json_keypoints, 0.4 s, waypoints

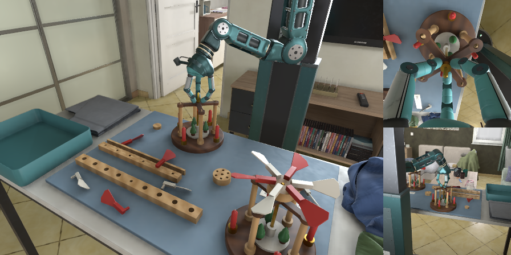R 276 -225 186, 1 -3 -100, -90 44 -2, 18, tips 0 -19 153, 13 8 153, -15 9 152. Base. Camera 1016 177 566, -74 -43 -52, -51 86 1
{"arm": {"points": [274.5, -221.5, 305.8, 292.8, -233.9, 186.3, 258.7, -217.1, 185.4], "thumb": [0.0, -19.3, 152.8], "index": [13.3, 7.7, 153.1], "middle": [-14.9, 8.6, 152.2]}, "base": [0.0, 0.0, 0.000]}

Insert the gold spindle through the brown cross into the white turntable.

{"arm": {"points": [275.8, -221.7, 322.7, 298.4, -236.6, 203.1, 253.1, -214.4, 202.4], "thumb": [0.0, -24.5, 152.9], "index": [20.2, 11.4, 152.6], "middle": [-19.9, 11.4, 152.1]}, "base": [0.1, 0.0, 0.000]}
